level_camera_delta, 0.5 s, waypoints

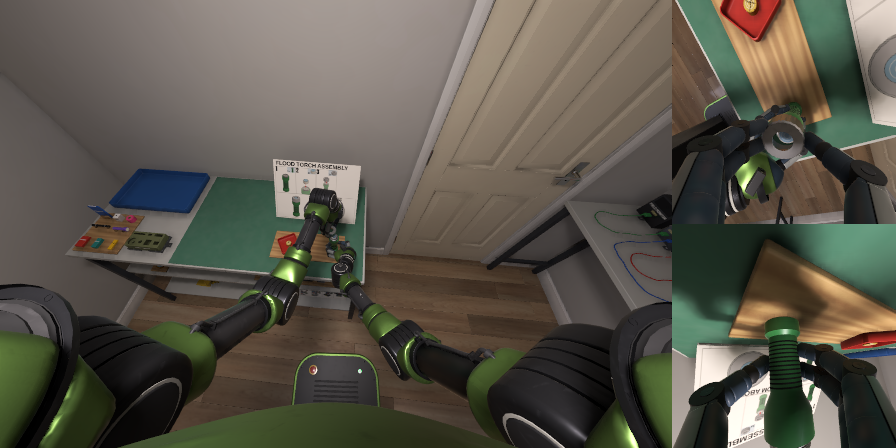R -8 911 517, -40 54 74, -88 0 -48, 24, tips 0 -21 145, 12 21 146, -12 19 146. L -21 797 525, -8 99 -11, 55 14 82, 35, tips 0 27 144, 12 -25 146, -12 -25 147. Camera 965, 0 82 57, 100 0 0

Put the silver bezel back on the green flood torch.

R500500500500500500485t500524490i500477491m500479491 L514505496500503500485t500473490i500523492m500523492
